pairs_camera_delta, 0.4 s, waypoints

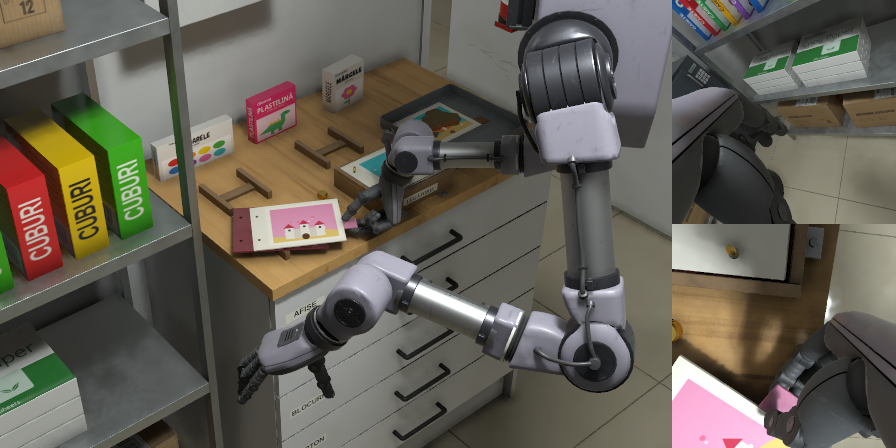R 30 -7 2032, -86 47 20, 49 66 57, 9, tips 16 36 123, 22 60 125, 5 60 125, -11 40 66, -27 37 59. L -69 238 1465, 0 81 59, 98 11 -15, 96, tips 15 12 123, 26 -105 124, 5 -106 125, -16 -106 122, -40 -102 103. Base. Camera 1239, 0 -81 -59

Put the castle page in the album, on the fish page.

R: position x=+2 y=-6 z=-4 rotation rx=-0.2 ry=-9.2 rz=+11.6 grip=-4 thumb thumb_x=+0 thumb_y=+5 thumb_z=-1 index index_x=+0 index_y=-1 index_z=-1 middle middle_x=+0 middle_y=-3 middle_z=-1 ring ring_x=+0 ring_y=+0 ring_z=+1 little little_x=+0 little_y=+0 little_z=+1 | L: position x=+0 y=+0 z=+0 | base forward=+0 left=+0 turn_left=+0.0
